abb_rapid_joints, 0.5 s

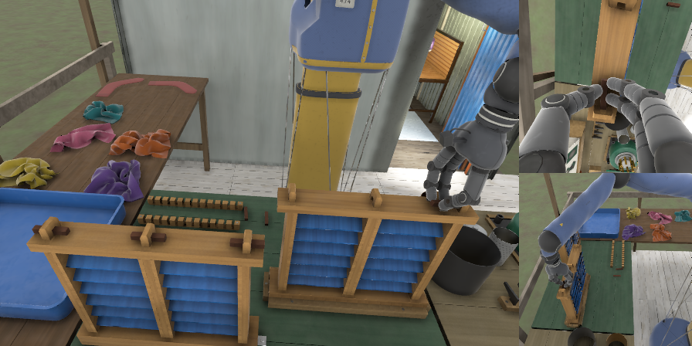R joints 106 -3 -122 64 -74 25 -30, 909 81 1184, 0 -12 -99, -100 -9 1, 6, tips 0 -17 176, 15 12 177, -15 12 177. Torso joints 927. Base. Camera 1442 -305 1613, -81 -2 -59, -5 100 4
MoveAbsJ [105.7,-2.7,-122.4,63.9,-73.5,25.3,-30.4], vmax, fine, tool0;
g_MoveTo 5.7;
Set_thumb [0.0,-16.6,175.9];
Set_index [15.2,11.6,177.4];
Set_middle [-15.2,11.6,177.4];
Set_torso [927.4];
Set_base [0.0,0.0,0.0];

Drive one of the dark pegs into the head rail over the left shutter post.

MoveAbsJ [104.7,-0.6,-119.5,65.2,-72.6,24.4,-24.5], vmax, fine, tool0;
g_MoveTo 0.0;
Set_thumb [0.0,4.0,166.0];
Set_index [15.2,-3.6,170.8];
Set_middle [-15.2,-3.7,170.9];
